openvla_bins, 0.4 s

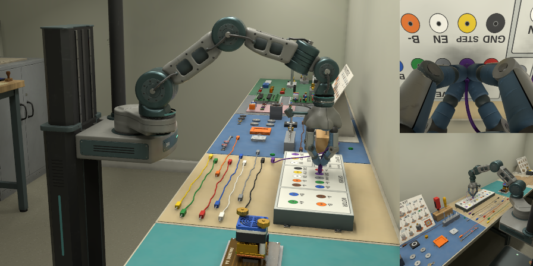R 353 75 1492, 0 97 24, 84 -13 53, 7, tips 0 -11 158, 14 0 157, 0 14 158, -14 0 158. Base. Camera 525, 1 -97 -24

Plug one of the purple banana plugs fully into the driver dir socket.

128 129 128 128 128 128 0 128 136 124 117 128 122 128 116 121 139 128 122 128 128 128
